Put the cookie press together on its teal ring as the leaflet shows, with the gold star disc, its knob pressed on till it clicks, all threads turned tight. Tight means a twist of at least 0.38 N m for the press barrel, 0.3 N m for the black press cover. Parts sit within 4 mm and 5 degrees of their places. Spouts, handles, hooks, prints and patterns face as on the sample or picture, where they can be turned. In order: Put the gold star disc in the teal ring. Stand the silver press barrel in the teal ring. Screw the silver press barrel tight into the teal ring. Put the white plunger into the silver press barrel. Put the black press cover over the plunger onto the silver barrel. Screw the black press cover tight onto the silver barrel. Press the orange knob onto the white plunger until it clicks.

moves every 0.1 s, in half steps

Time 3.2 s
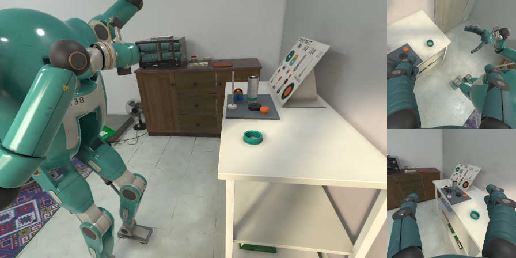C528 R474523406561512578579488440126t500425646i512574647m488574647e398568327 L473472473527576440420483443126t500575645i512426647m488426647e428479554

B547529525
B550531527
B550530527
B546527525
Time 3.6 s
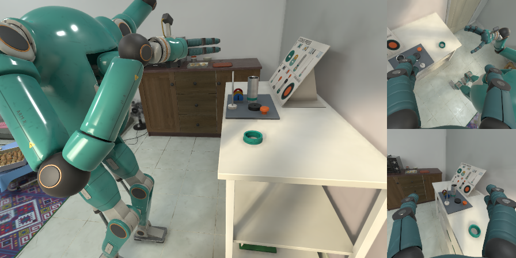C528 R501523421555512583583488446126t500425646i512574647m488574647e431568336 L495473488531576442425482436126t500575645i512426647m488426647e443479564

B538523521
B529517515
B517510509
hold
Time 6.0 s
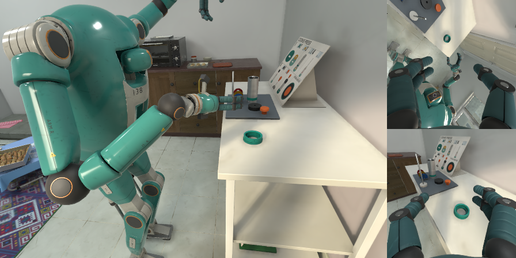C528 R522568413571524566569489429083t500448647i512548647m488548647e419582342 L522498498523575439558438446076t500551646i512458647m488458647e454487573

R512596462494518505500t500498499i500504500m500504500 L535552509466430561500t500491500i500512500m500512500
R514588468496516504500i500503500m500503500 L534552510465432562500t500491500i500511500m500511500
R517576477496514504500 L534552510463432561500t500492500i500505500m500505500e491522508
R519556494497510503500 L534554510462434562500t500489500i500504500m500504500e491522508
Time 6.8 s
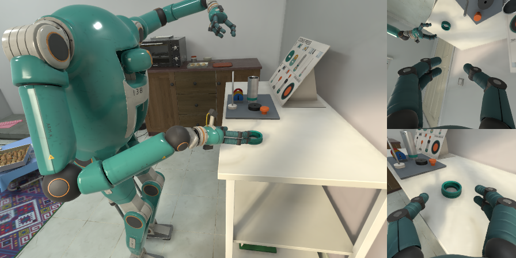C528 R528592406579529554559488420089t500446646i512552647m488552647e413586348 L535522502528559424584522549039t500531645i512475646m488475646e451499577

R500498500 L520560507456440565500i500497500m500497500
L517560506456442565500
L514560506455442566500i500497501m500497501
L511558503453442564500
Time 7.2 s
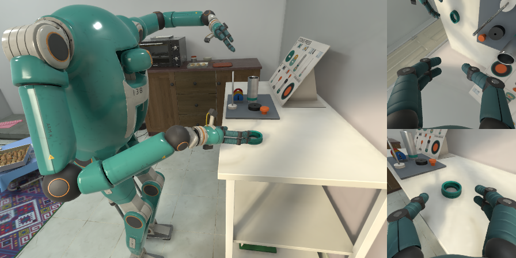C528 R528592406579529554559488420089t500446646i512552647m488552647e413586348 L539535504537548421533573560039t500529646i512473646m488473646e448502578

L510558505452442563500
L508558506450442561500
L510558508450442561500
L509556510451440559500
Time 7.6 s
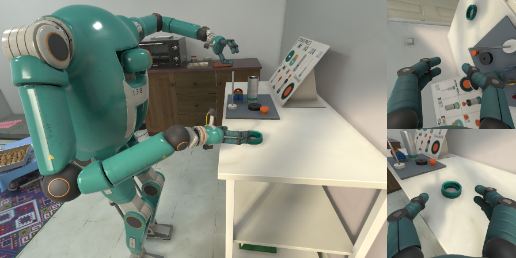C528 R528592406579529554559488420089t500446646i512552647m488552647e413586348 L541548505552540424471591528040t500529646i512472647m488472646e446504579

L509554516451438556500
L509554522449436554500
L510554526451432553500
L513550529454430550500
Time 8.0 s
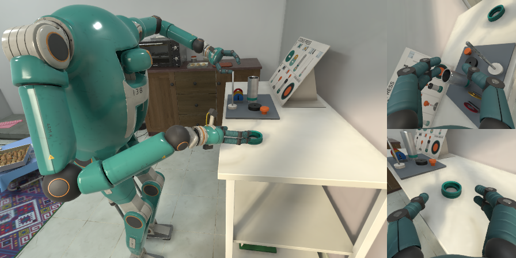C528 R527592406579529554559488420089t500446646i512552647m488552647e413586348 L544560510570539440436571471040t500529646i512472647m488472647e444507579

L511550533454430547500
L508550536453428546500
L507550534454426545500e509534498
L502546528460432542500e513534496
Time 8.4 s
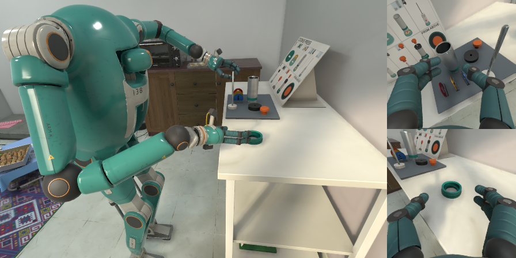C528 R527592406579529554559488420089t500446646i512552647m488552647e413586348 L546571518581550467449529419040t500529646i512472647m488472647e445513579

L496542520466440537500e506558495
L491536511474452531500e503560494
L489526502483468523500e505548493
R500502500 L494514500492484512500
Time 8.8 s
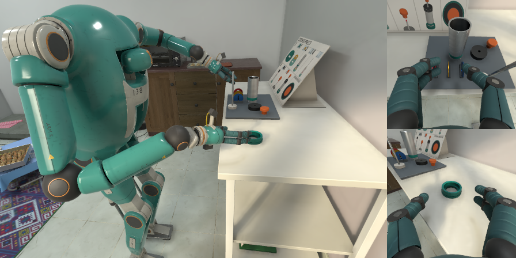C528 R527592406579529554559488420089t500446646i512552647m488552647e413586348 L544580521576563485480501402040t500529646i512472647m488472647e446525578

hold
hold
L500500500500500500500
L500502503t500495500i500504500m500504500
L500514506t500487500i500512500m500512500
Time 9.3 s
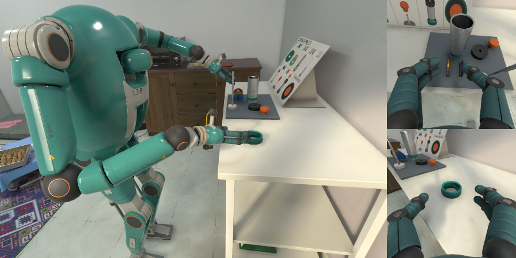C528 R528592406579529554559488420089t500446646i512552647m488552647e413586348 L544580521575565486482500402039t500528646i512473647m488473647e446526578

L498530507
L498544510500502500500t500497499i500502500m500502500
L499550511500504500500t500493497i500505498m500505498
L504542507t500497499i500501500m500501500
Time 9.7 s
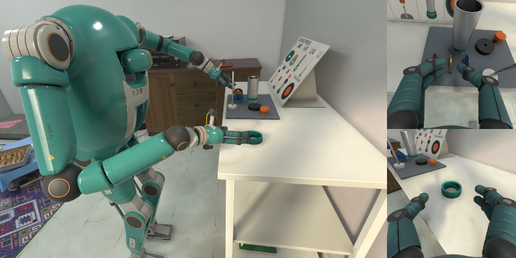C528 R528592406579529554559488420089t500446646i512552647m488552647e413586348 L544589523575564485480500402021t500518645i512481646m488481646e444532577

L507532502t500492498i500506499m500506499
L513524499t500490497i500508498m500508498
L516522499t500489496i500509497m500509497
L514520498t500503502i500499501m500499501
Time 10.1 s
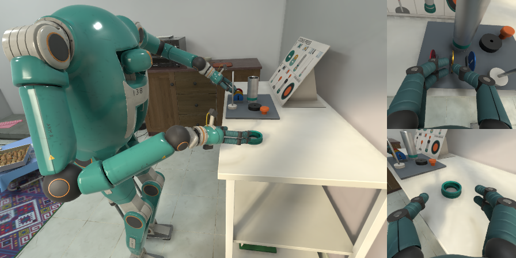C528 R528592406579529554559488420089t500446646i512552647m488552647e413586348 L546595523575564485480500402002t500507642i512489644m488489644e445537575

L513518496t500509503e512512492
L508512500t500512504
Lt500506502i500498501m500498501
Lt500502501
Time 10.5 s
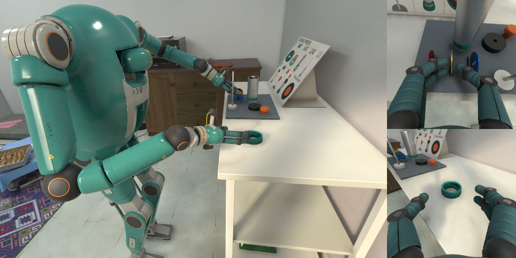C528 R528592406579529554559488420089t500446646i512552647m488552647e413586348 L548598523575565485480500402015t500517645i512485646m488485646e447539574

Lt500496500i500504500m500504500
Lt500494500i500505500m500505500
hold
Lt500495500i500505500m500505500
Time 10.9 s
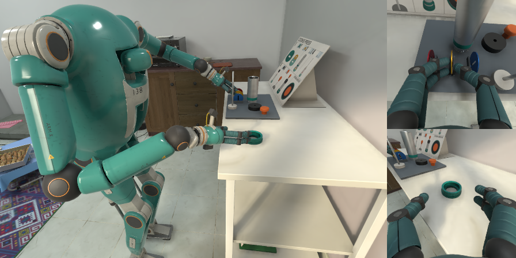C528 R528592406579529554559488420089t500446646i512552647m488552647e413586348 L548597523575565485480500402006t500512646i512489647m488489647e447539574

Lt500495500i500505500m500505500
Lt500495500i500505500m500505500
Lt500497500i500502500m500502500
Lt500495497i500503498m500502498
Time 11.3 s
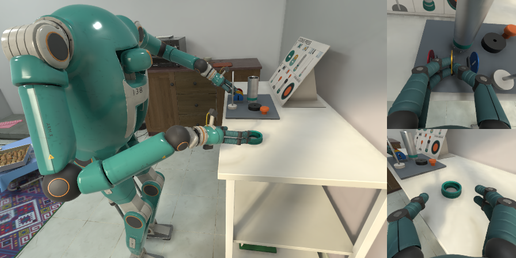C528 R528592406579529554559488420089t500446646i512552647m488552647e413586348 L548597523575564485480500402000t500509646i512492647m488493647e447539574

Lt500491495i500507496m500506497
Lt500488493i500510495m500508496
hold
L500496500t500488494
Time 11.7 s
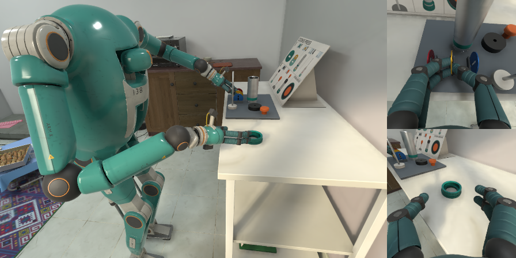C528 R528592406579529554559488420089t500446646i512552647m488552647e413586348 L548597522575565485480500402000t500508645i512493646m488494646e447539574

L500480500m500508497
L500460500t500489495
L494438497501502499500
L485428492504506499500e502430517
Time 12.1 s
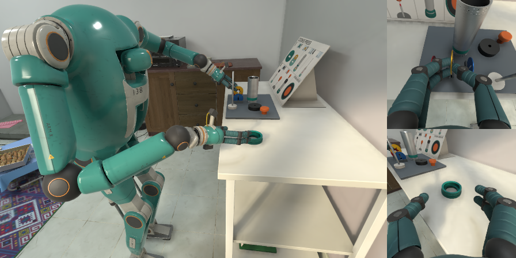C528 R528592406579529554559488420089t500446646i512552647m488552647e413586348 L547589522575564485480500402000t500507645i512493646m488494646e447533576

L461436478514518498500e495420518
L437454463523530495500e485428513
L423480448529538493500e484448509
L422496436533544489500e493470504
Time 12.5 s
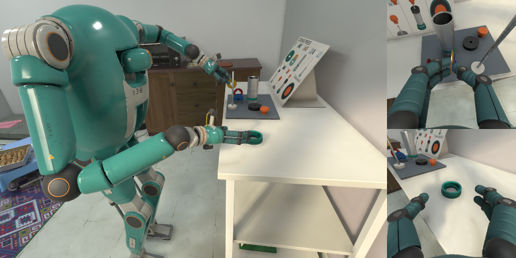C528 R528592406579529554559488420089t500446646i512552647m488552647e413586348 L535578515574564479461516409000t500507645i512493646m488494646e444518579

L443508420535548487500
L470508405536548486500
L498506399535546485500
L515508397532544487500
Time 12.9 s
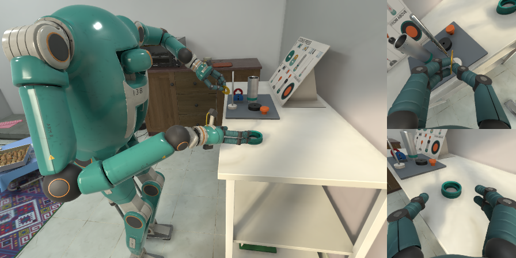C528 R528592406579529554559488420089t500446646i512552647m488552647e413586348 L528580495572563471436543436000t500507645i512493646m488494646e452525576

L520508395532544487500
L522506393530544486500
L522506393529542484500e581548437
L523506395528542483500e580536433
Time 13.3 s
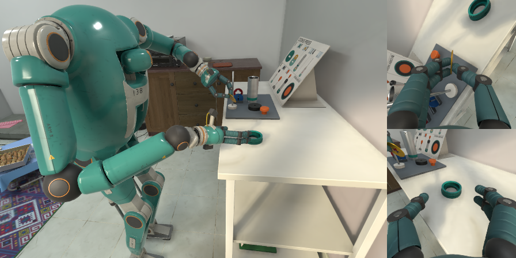C528 R528592406579529554559488420089t500446646i512552647m488552647e413586348 L532582471567564463426561472000t500507645i512493646m488494646e471539564

L523504395529542482500e575530428
L522508396529542482500e573522425
L522504396528542480500e569510424
L522508396525542480500e564504422
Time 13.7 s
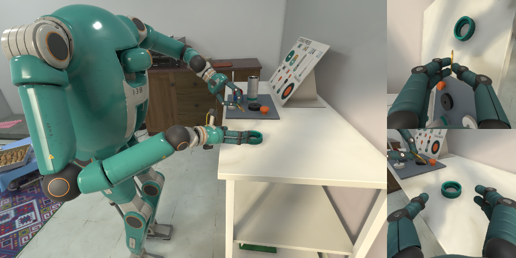C528 R528592406579529554559488420089t500446646i512552647m488552647e413585348 L537583448563563455433574510000t500507645i512493646m488494646e487544547

L522508399524540481500
L521512408522536483500
L519522429516526485500
L518534451510516491500
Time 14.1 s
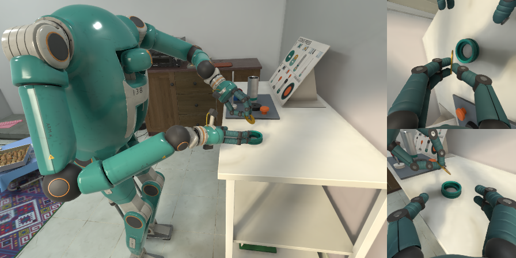C528 R528592406579529554559488420089t500446646i512552647m488552647e413586348 L542587428559563449450578539000t500507645i512493646m488494646e497545531

L515538472504508496500
L512532484
L506520495
L501506499
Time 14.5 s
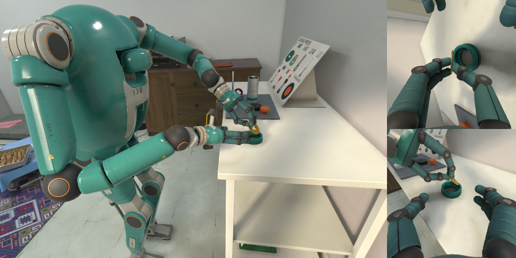C528 R528592406579529554559488420089t500446646i512552647m488552647e413586348 L544593423558563449453578542000t500507645i512493646m488494646e498548526

hold
hold
L499512499
L499522499
L502522496
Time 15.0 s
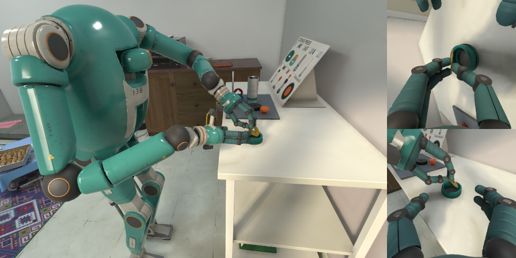C528 R528592406579529554559488420089t500446646i512552647m488552647e413586348 L544596423558563449453577542000t500507645i512493646m488494646e497550526

L505518493
L504516496e500502494
L501514499t500492496i500507497m500507497
Lt500497499i500502499m500502499
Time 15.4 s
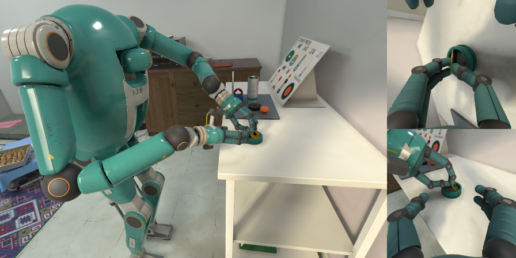C528 R528592406579529554559488420089t500446646i512552647m488552647e413585348 L545599422558563449453578542000t500508645i512493646m488494646e497551525

L500498500t500501500i500499500m500499500
L501492499t500502500i500498500m500498500
L501492499t500503500i500497500m500497500
Lt500504500i500496500m500496500
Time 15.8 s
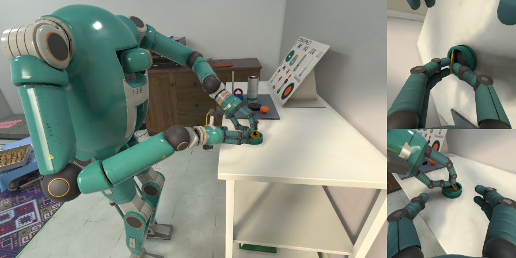C528 R528592406579529554559488420089t500446646i512552647m488552647e413586348 L545599422558563449453578542002t500510645i512491646m488492646e497550525

L497498503t500505500i500496500m500495500
L493498507i500496500
L490496509m500497500
L490494509
